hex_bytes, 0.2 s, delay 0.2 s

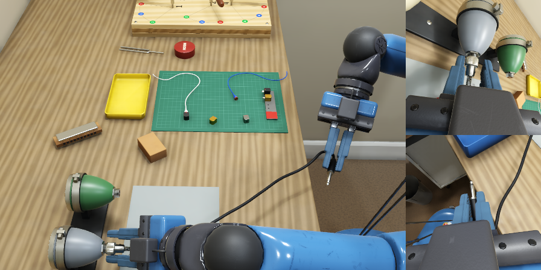R 237 626 568, -28 64 -71, -93 0 36, 11. L -130 635 400, -76 52 38, 1 -58 82, 27. Base. Camera 709, 0 70 72, 100 0 0

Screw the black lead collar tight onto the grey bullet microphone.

800800800800800800FFF80A8047FA5CB805574B68800800800
